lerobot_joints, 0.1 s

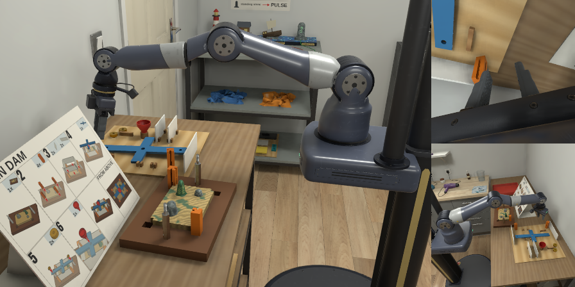R joints -9 79 15 7 74 -30, 775 146 963, 17 14 -97, -63 78 1, 38. Torso joints 585. Base. Camera 161 1254 1492, 20 -89 -42, -97 -22 1
{"j1.pos": -9.5, "j2.pos": 79.1, "j3.pos": 15.3, "j4.pos": 6.9, "j5.pos": 74.5, "j6.pos": -30.5, "grip.pos": 35, "t1.pos": 584.9, "forward.pos": 0.0, "left.pos": 0.0, "turn_left.pos": 0.0}

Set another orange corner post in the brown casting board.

{"j1.pos": -9.1, "j2.pos": 80.6, "j3.pos": 10.2, "j4.pos": 3.8, "j5.pos": 76.7, "j6.pos": -26.9, "grip.pos": 35, "t1.pos": 584.8, "forward.pos": 0.1, "left.pos": -0.2, "turn_left.pos": 0.0}
